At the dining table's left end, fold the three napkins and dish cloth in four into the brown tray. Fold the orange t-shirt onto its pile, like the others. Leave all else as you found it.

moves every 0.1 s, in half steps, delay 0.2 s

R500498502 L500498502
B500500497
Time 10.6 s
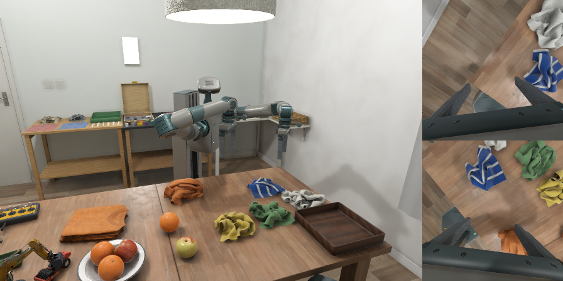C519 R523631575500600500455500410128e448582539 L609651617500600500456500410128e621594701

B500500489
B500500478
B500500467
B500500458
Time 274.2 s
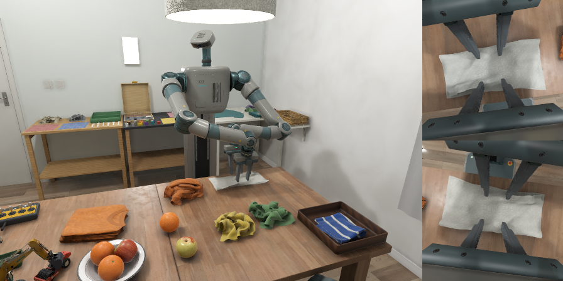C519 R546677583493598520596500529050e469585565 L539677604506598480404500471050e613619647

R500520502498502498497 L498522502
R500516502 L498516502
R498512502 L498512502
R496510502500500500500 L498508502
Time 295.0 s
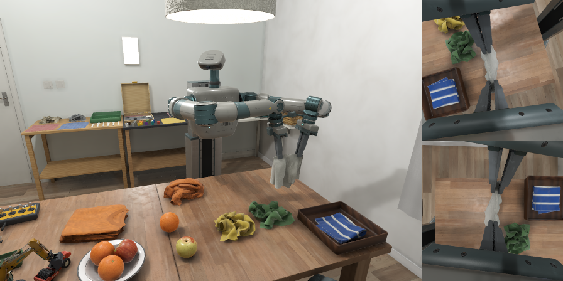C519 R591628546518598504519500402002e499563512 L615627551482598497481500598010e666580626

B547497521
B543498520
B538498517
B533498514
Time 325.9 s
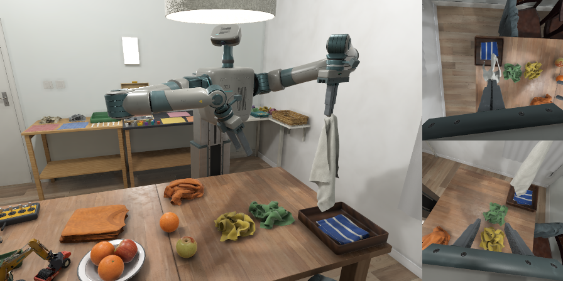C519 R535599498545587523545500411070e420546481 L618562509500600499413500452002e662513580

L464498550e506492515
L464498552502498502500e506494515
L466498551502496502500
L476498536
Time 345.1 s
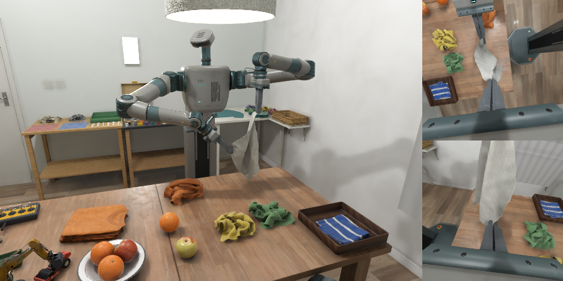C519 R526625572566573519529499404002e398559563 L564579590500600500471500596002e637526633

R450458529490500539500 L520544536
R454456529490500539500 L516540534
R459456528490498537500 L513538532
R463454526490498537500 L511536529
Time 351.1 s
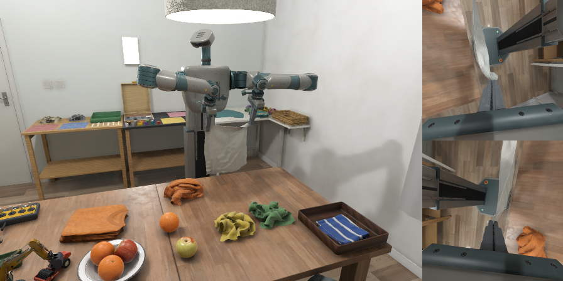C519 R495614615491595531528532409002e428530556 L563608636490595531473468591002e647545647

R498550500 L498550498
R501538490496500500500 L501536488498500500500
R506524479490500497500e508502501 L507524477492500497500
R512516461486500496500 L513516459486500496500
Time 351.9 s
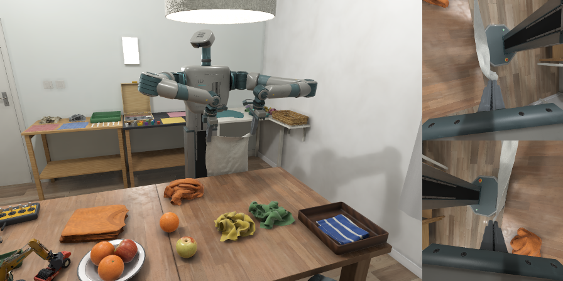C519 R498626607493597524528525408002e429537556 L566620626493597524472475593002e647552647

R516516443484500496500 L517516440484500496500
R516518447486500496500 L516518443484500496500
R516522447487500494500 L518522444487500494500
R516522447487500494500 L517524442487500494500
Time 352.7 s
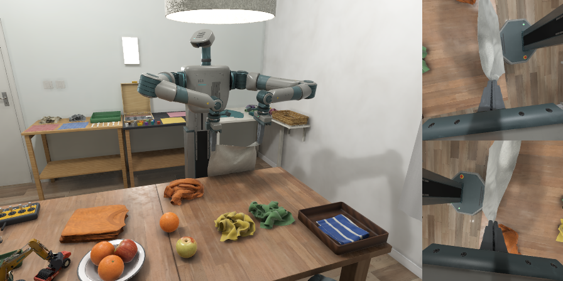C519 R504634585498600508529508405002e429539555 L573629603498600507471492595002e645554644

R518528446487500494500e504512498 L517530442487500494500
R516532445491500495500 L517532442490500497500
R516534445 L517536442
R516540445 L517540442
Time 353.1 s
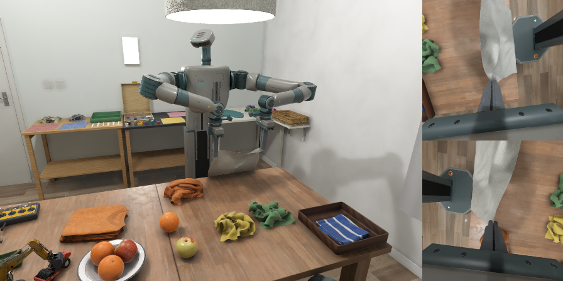C519 R507639576500600501529501404002e431540555 L576634594500600501471499596002e644557643

R516540443 L517542440
R516542443 L519544442
R516544443 L519546442
R516546445 L517546442
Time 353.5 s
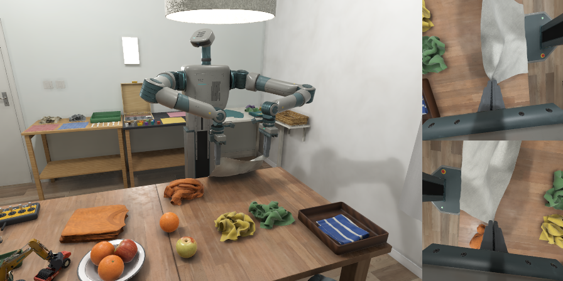C519 R511647565500600501529501404002e432546555 L579643582499600500471500596002e641561639

R516546447 L516546443
R514544449 L514546447
R514542451 L514544449
R513538455e524528503 L513542453
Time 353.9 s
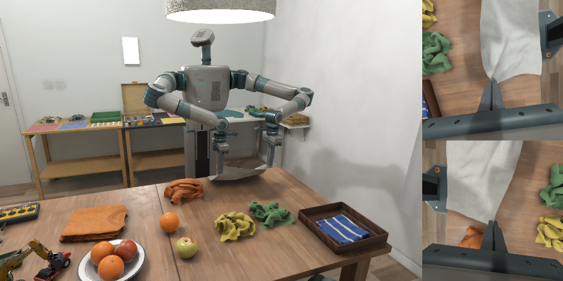C519 R513655557500600501529501404002e435552555 L582650573499600500471499596002e637565635

R513538457e528526503 L513540455e475518471
R513536459498500500500 L513540457
R510536461 L511540457
R510534463 L513540459
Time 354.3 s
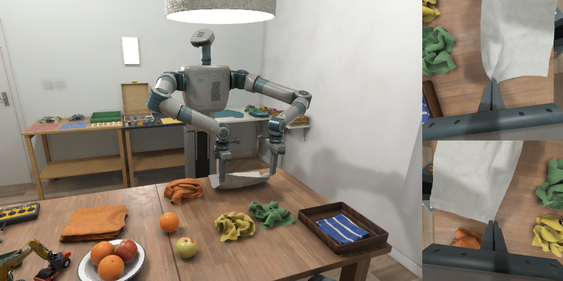C519 R516662548500600501529501404002e439556556 L584658564499600500471500596002e633568631

R510534467 L510540461
R510532467 L510538465
R508532469 L510536465
R507528471 L510532467
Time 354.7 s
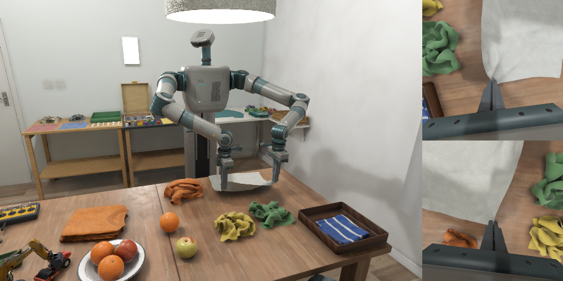C519 R518668542500600501529501404002e443561557 L587666557499600500471500596002e629572627

R509524473 L507530471
R507522475 L507526473
R507518477 L507524475
R504516478 L507520477
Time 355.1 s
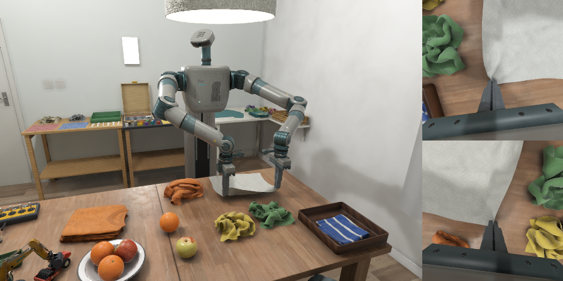C519 R519673537500600501529501404002e446566558 L588672551500600500471500596002e624576624

R506514481 L506520481
R504512482 L504516482
R504508482 L504514484
R501504488 L503508488
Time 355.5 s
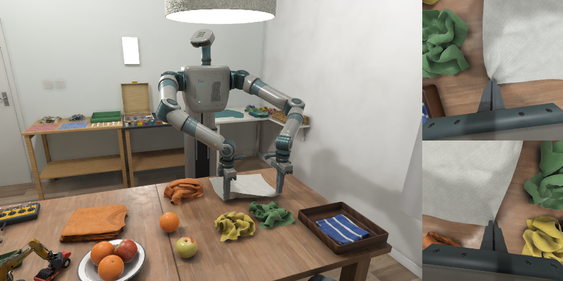C519 R520676533500600500529500404002e449569559 L590676547500600500471500596002e621578621

hold
L498498500
hold
hold
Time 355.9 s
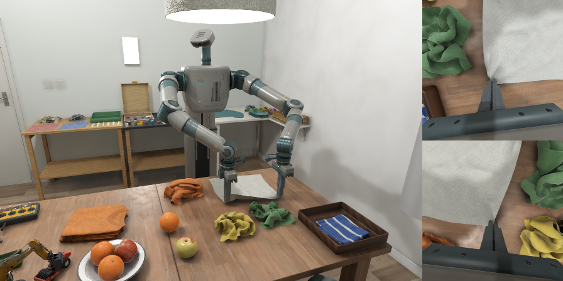C519 R521677531500600500529500404002e450570559 L590677545500600500471500596002e619579620

hold
R496488514 L496486514
R493478525e495482493 L493476525
R490470533 L492468535e525478513
R490468535 L492464539500502498500e524480515
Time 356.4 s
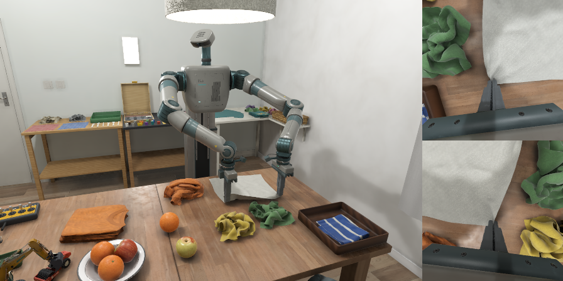C519 R521676533500600500529500404002e449568558 L590675547500600499471500596002e621578622

R490468537498502500500 L490464539498502498500e526478517
R490466535496500500500 L490462537496500498500
R490464535494500497500 L490460535494500499500
R490462533492500497500 L492458537494500499500
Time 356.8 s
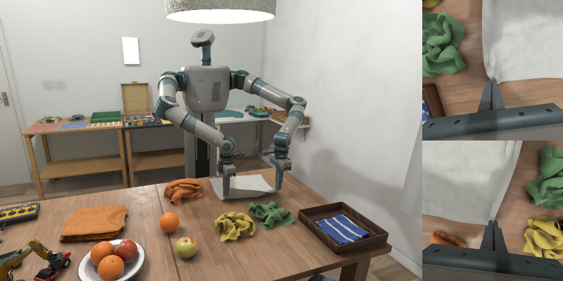C519 R519671539500600498529498404002e445563557 L588669553501600498471502596002e627574625

R490462535492500497500 L490458537494500499500
R490462537492500497500 L490460537492500497500
R490464535492500497500 L490462539492500497500
R490466537492500499500 L489464541492500497500
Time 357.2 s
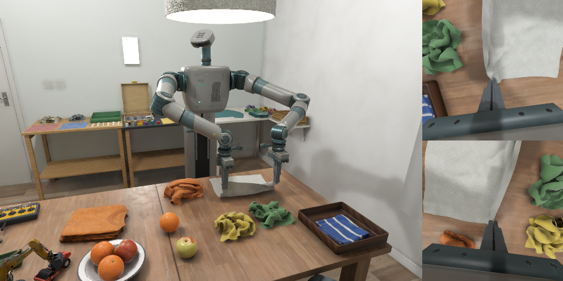C519 R518665544502600494529494404002e441557556 L587663559502600494471506596002e633570631

R490468539492500499500 L489464543492500497500
R489470543492500497500e492474497 L489466545492500497500
R487472547490500497500e490478499 L489468547490500497500e523486529
R487472547490500497500e490484499 L488470549490500497500
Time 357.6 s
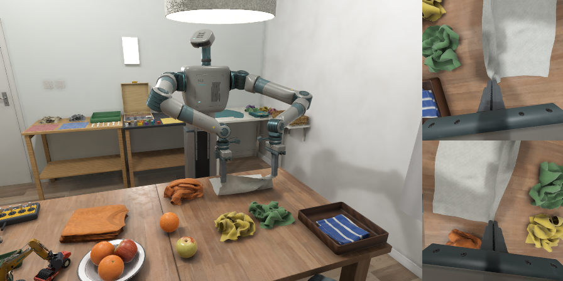C519 R517659550503599489529489405002e438553555 L586657566504599489471511595002e638568636

R488476549490500497500e494486499 L486474551490500497500
R488484549490500497500e496496500 L486482551490500497500
R488494549490500497500e500504500 L486494551490500497500
R486504549488500497500e502512500 L488504551488500497500
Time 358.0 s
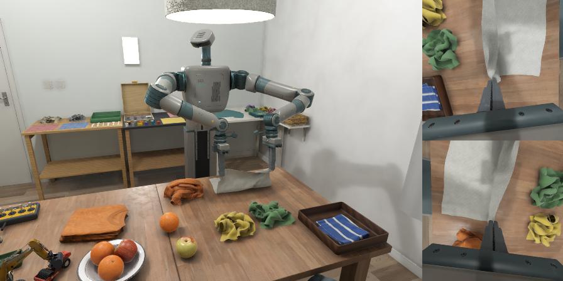C519 R514655560505598482528482406002e437550555 L583652575506598482472519594002e642566642

R486512549488500497500 L488514551488500497500
R486520549487500494500 L488522551488500497500
R489524547487500494500 L486526549488500497500
R489526545488500497500 L487530547489502495500
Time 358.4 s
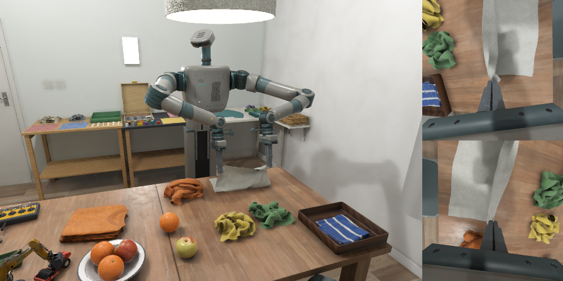C519 R513656567507597476528475407002e437553555 L582654583507597476472525593002e645569648

R489528543488500497500 L489530547489502495500
R489530541490500497500 L489532545490500497500
R487534541490500497500 L489534543490500497500
R488534539490500497500 L489538541490500497500
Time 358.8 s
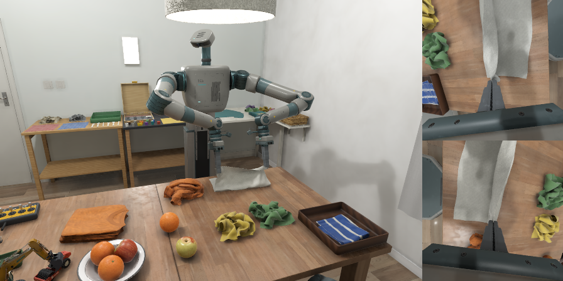C519 R511661574509595469527468409002e440561556 L580659591510595469473532591002e645574653

R490536537490500497500 L490540539490500497500
R490534535490500497500 L490538537490500497500
R490532533490500497500 L490536535490500497500
R491530529490500497500e519540512 L490534531490500497500
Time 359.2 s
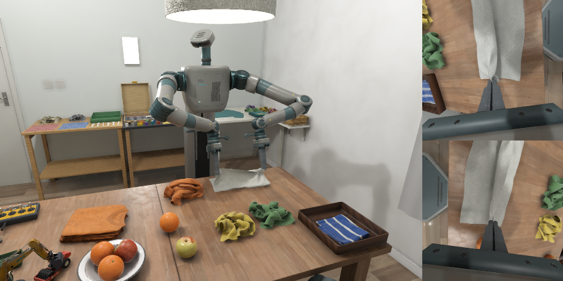C519 R509668582511592463527462412002e442570558 L579667599511592463474538588002e645581657

R493528527492500497500 L493530527492500497500
R493524525494500497500 L493526525494500497500
R493522523494500497500 L493524525494500499500
R492520521 L493520523
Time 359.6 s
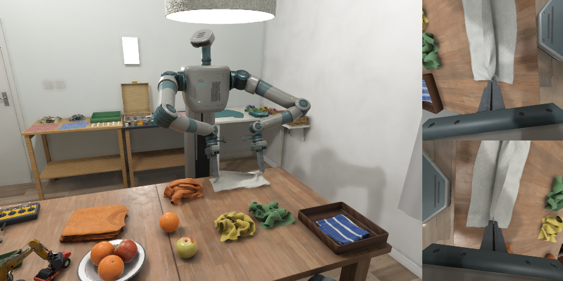C519 R508673586512591459526457413002e445577560 L578672604512590459474543587002e644586661

R494518519496500500500 L494520521496500500500
R494516517496500500500 L494518517496500498500e496512504
R494514515496500500500 L494516515496500498500
R494514513496500498500 L494512513496500498500
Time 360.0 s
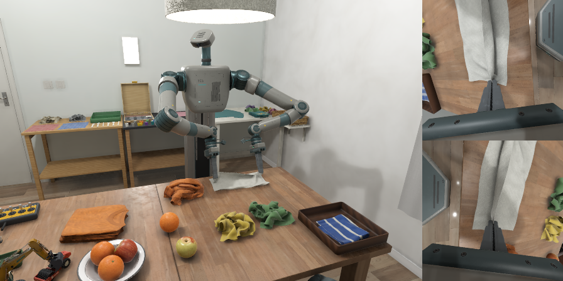C519 R508676590513589457526455415002e447582562 L577676608513589457474545586002e644590664

L497508510
hold
hold
hold
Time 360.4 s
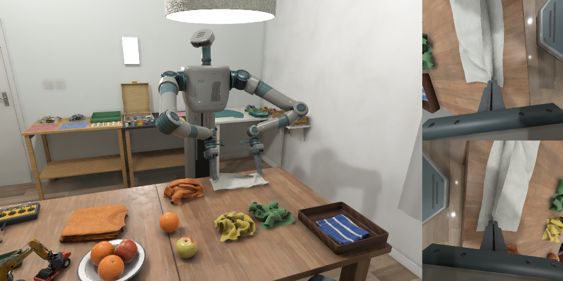C519 R507679592514588455526453415002e447585563 L576679609514588455475547585002e643591665

R498498500504500502510 L498496496510500503514
R498498500510500503518 L497494494521500506530
R498498500512500503500 L495492491529500509500
R498498500514500504510 L495494493531500510516
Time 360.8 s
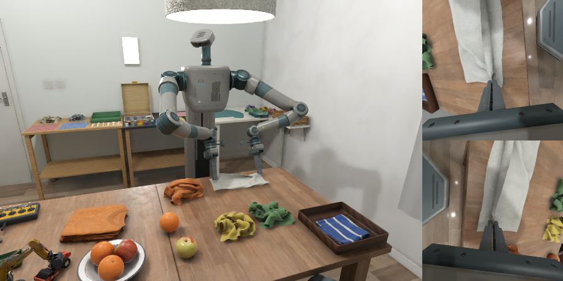C519 R507679592513589456526454415020e447584563 L577679609513590458474544586029e643589663

R496498500513500506500 L494496497533500510500
R496498502515500506500 L494498501533500510500
R495502506519500506500 L494502503531500510500
R495504508523500507500 L494506503529500509500
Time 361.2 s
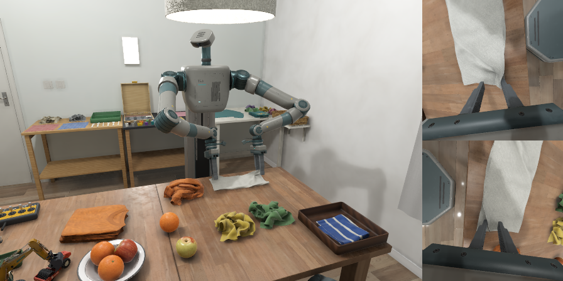C519 R507679591510593465527464411030e445581562 L576678608507597479472522593048e643584657

R495504509525500507500e487470488 L493508505527500509500
R495504509525500507503 L493510507525500509500
R493504511523500507500 L493506507517500506500
R493502511519500506500 L495502509508500503497
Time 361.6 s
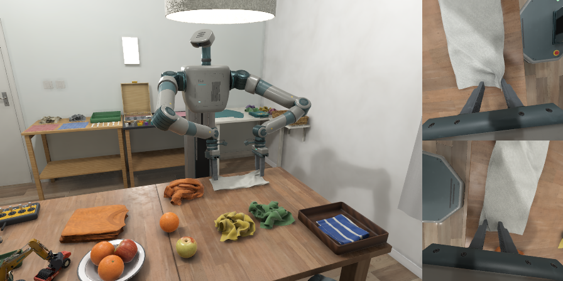C519 R506680593506598479528478407032e442576560 L575680609501600496471505596048e642582652

R492502515516500504500 L496500516e500496498
R492500521516500504500 L496500522
R489500523514500504500 L495500526
R487500525514500504500 L493498529
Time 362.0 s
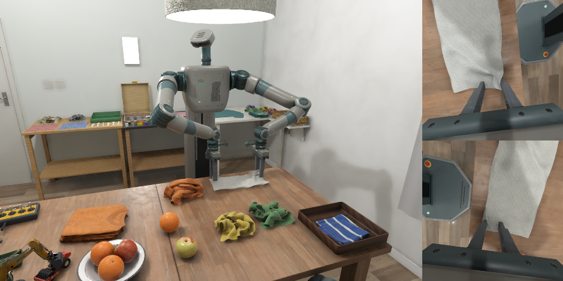C519 R505680594503599489529488405033e441574559 L575680610500600499471501596045e642581651

R485500528512500503500 L492498533
R484500532 L492498537500500500497
R484500538506500503500 L491500541
R483500540 L493500543
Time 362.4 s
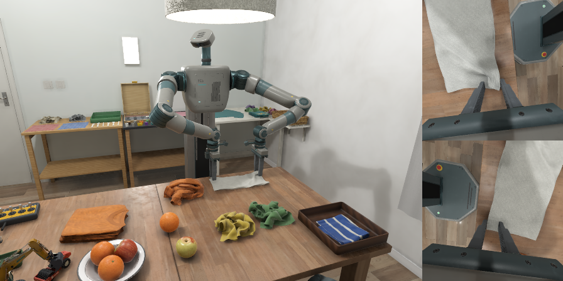C519 R503680599501600497529496404033e440575559 L574681615500600499471501596043e643582654

R484500534504500500500 L494500540
R485498526504500500507 L494498532
R488488513 L498486518
R492474503500500500510 L501474508502500500505
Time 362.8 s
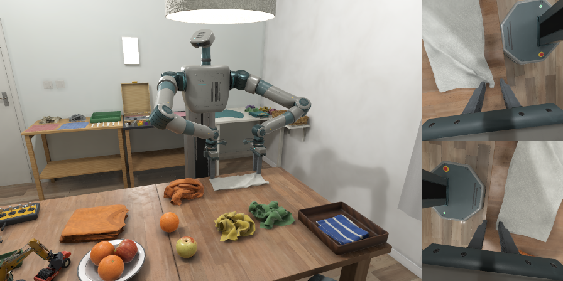C519 R501681605500600499529499404034e439577560 L573681623500600499471501596042e644583658

R495452491500500500500e495456487 L502450500
R496432481500500500506 L503432494500500500503
R497412472 L503412488
R498406468 L506406485
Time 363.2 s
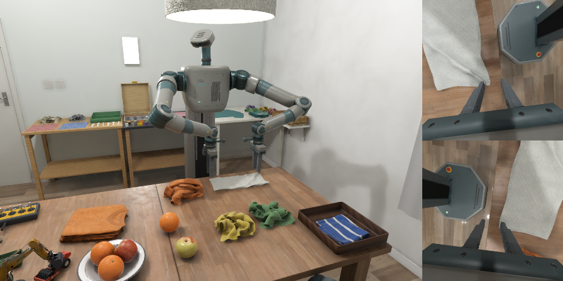C519 R500675605500600500529500404050e438571558 L573675624500600500471500596050e646579658

R499430476 L503430488
R499464488 L501462494
R498488498
hold
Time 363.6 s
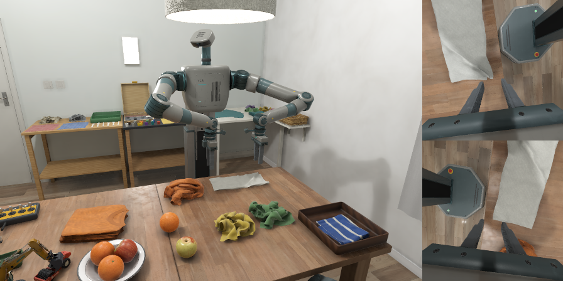C519 R500662600500600500529500404050e435560556 L574661621500600499471501596050e648572658

hold
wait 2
R498500502
hold
L498498500
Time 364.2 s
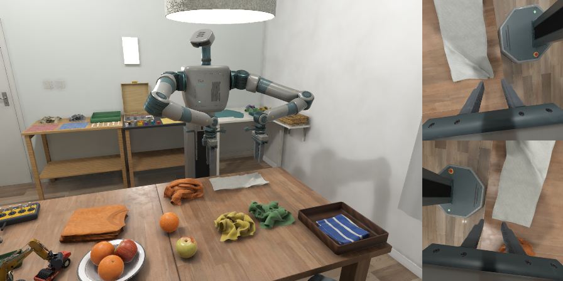C519 R500661600500600500529500404050e435560556 L574661621500600499471500596050e648572658

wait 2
R507500475500486498500 L492498499500486500500
R518500450502472498500 L486500496498472502500e495506491
R528498431502464496500 L481500494496464502500
R532498431504462496500 L479500494496462504500
R533498435504460496500 L477500493496460504500
